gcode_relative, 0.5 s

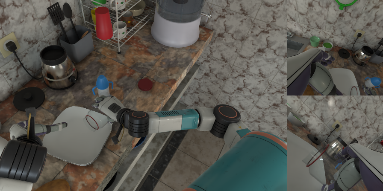R 555 265 88, 44 25 -86, 69 53 50, 74, tips 16 2 123, 20 95 122, 4 89 123, -13 91 119, -28 88 105. L 393 422 311, 62 -45 -64, -38 -89 26, 93, tips 15 10 122, 21 -103 119, 4 -105 123, -13 -106 119, -28 -101 98. Camera 3 248 886, 60 -16 -79, -22 -97 4

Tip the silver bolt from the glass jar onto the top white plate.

T1 G91 G1 X0.1 Y2.7 Z-6.6 A-1.2 B-0.8 C-0.1 S59.4
T1 M100 (thumb) -1.0 0.1 0.0
T1 M100 (index) 1.3 0.5 -0.1
T1 M100 (ring) 0.1 0.0 0.2
